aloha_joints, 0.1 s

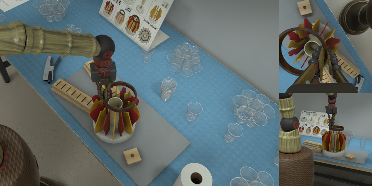R joints -5 -13 55 78 -1 60 110, 541 41 1114, 0 -1 -100, -97 26 0, 9. Torso joints 273. Base. Camera 293 -598 2096, 32 49 -81, 90 -44 9
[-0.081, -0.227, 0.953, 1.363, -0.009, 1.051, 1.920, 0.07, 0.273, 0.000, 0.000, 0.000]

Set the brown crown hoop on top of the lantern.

[-0.106, -0.243, 0.976, 1.397, 0.000, 1.016, 1.942, 0.00, 0.273, 0.000, 0.000, 0.000]
